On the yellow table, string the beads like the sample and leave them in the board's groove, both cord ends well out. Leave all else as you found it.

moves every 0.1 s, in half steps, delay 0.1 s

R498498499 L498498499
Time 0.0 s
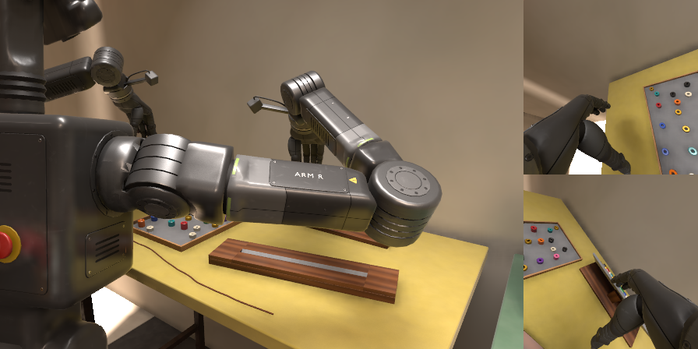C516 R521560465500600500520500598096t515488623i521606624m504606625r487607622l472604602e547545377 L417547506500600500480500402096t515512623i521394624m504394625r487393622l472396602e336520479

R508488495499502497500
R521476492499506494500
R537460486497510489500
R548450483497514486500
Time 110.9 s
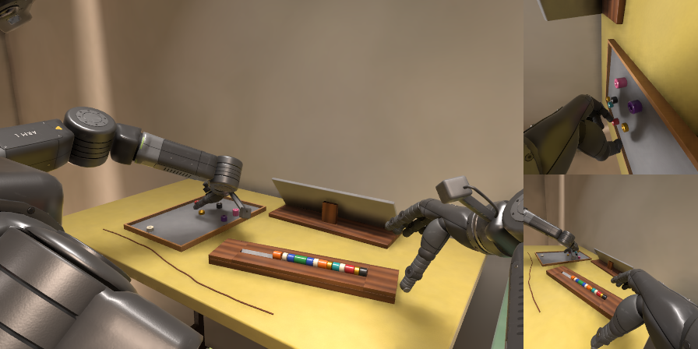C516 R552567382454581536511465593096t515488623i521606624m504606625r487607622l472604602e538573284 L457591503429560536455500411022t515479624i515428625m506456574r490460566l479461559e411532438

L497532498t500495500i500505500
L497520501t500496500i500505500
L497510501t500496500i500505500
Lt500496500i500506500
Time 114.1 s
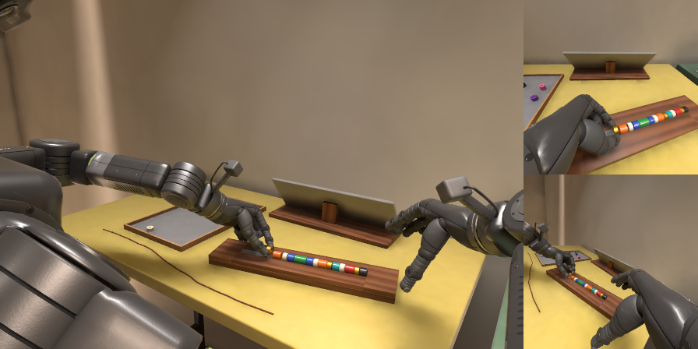C516 R552567382454581536511465593096t515488623i521606624m504606625r487607622l472604602e538573284 L502590433555580475462497408006t515469625i515440626m506456571r490460563l478461557e389547444

L508502495
L504500498
L500498500e507492500
hold
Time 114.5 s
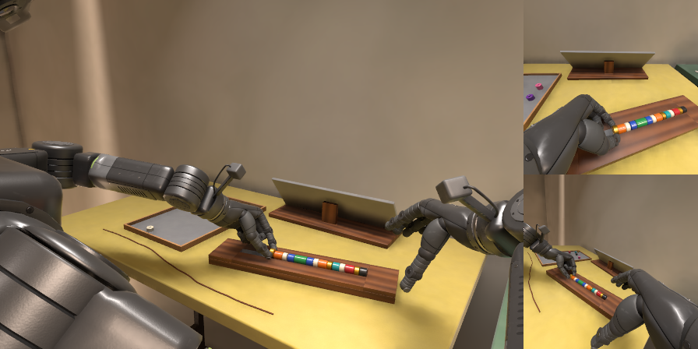C516 R552567382454581536511465593096t515488623i521606624m504606625r487607622l472604602e538573284 L503591433555580475462498408006t515469625i515440626m506456571r490460563l478461557e391548443

hold
hold
L498498499502500504500t500498500i500501500
L498496499503500507500t500499500i500501500
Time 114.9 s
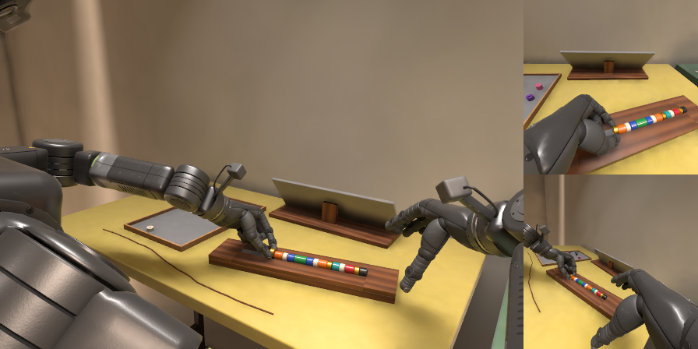C516 R552567382454581536511465593096t515488623i521606624m504606625r487607622l472604602e538573284 L504591433555580475462498408006t515469625i515440626m506456571r490460563l478461557e391547444

L498496499503500507500t500501500i500499500
Lt500502500i500498500
L498498499t500503500i500497500
L498496499t500503500i499497500
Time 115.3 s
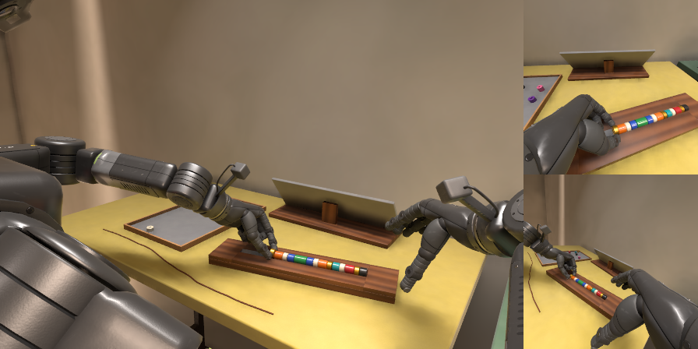C516 R552567382454581536511465593096t515488623i521606624m504606625r487607622l472604602e538573284 L504591433552582476462498408008t515470625i515438626m506456571r490460563l478461557e393545443

L498486499t500507499i499492499m500500501r500500501l500500501
L497476501t501507499i500491499m500500502r500500502l500500502
L493464512505502503500
L487458525508504510500t500502500m500500502l501500501
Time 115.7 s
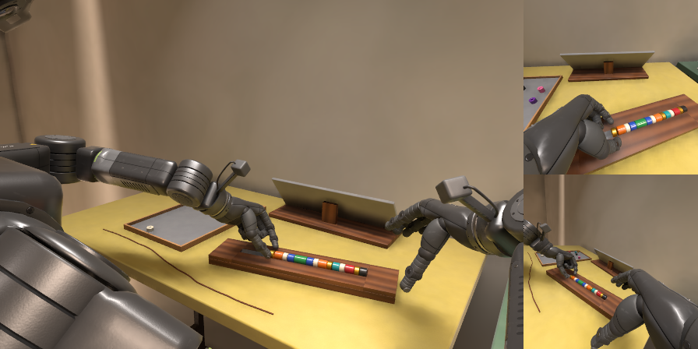C516 R552567382454581536511465593096t515488623i521606624m504606625r487607622l472604602e538573284 L504589433552582476462498408018t515477624i515431625m506456572r490460564l478461558e393544444

L476464549516508520500r500500501
L466478573523510527500e488452504
L457490598530514535500e489452503
L454492608534516540500e493456500
